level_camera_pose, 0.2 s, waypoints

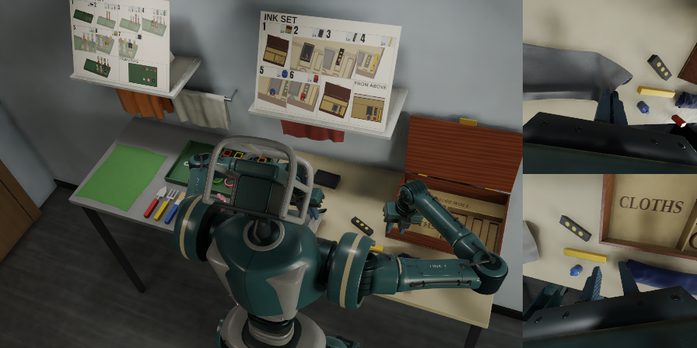R 217 1400 942, -19 98 9, 98 20 -5, 31. L -33 1426 1042, 23 97 -9, 89 -24 -38, 2. Base. Camera 1512, -11 75 65, 99 15 0
R554850486481598509598520495031 L492856510523597491589476462002 B500500500

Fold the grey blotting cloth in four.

L489856511524597490589474462000
